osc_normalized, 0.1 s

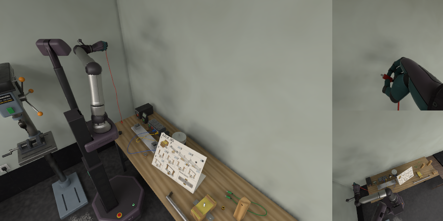R 372 419 836, 77 33 -54, 63 -45 63, 1, tips 17 35 105, 19 57 107, 6 45 63, -10 43 56, -22 42 51. Base. Camera -166 -1117 1229, 50 65 -57, 78 -62 -3

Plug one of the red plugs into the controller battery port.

[0.010, -0.109, -0.054, -0.026, 0.026, -0.077, 1.00, 0.000, 0.000, 0.000, 0.000, 0.000, 0.000, 0.000, 0.000, 0.000, 0.000, 0.000, 0.000, 0.000, 0.000, 0.000, 0.000, 0.000, 0.000]
